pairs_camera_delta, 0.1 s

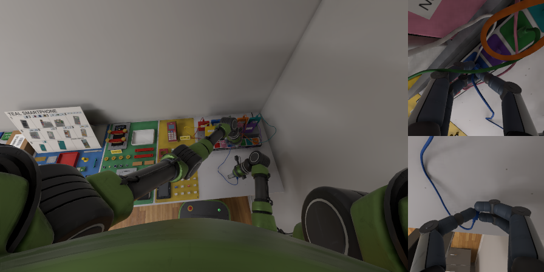R 198 238 903, 0 46 89, 95 -28 14, 0, tips 0 -9 129, 12 6 130, -12 11 132. L 174 47 993, -4 28 96, 74 65 -17, 0, tips 0 8 143, 12 -11 147, -12 -3 144. Base. Head 3 62. Camera 953, 0 -47 -88

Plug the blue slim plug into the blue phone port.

R: position x=+0 y=+0 z=+0 rotation rx=+0.0 ry=+0.1 rz=+0.0 grip=-1 thumb thumb_x=+0 thumb_y=+3 thumb_z=-2 index index_x=+0 index_y=+0 index_z=+0 middle middle_x=+0 middle_y=-6 middle_z=-3 | L: position x=-1 y=-3 z=-3 rotation rx=+0.0 ry=+0.0 rz=-0.1 grip=+17 thumb thumb_x=+0 thumb_y=+12 thumb_z=+4 index index_x=+0 index_y=-4 index_z=+0 middle middle_x=+0 middle_y=-13 middle_z=+3 | base forward=+0 left=+0 turn_left=+0.0 | head pan=-0.1 tilt=+0.0
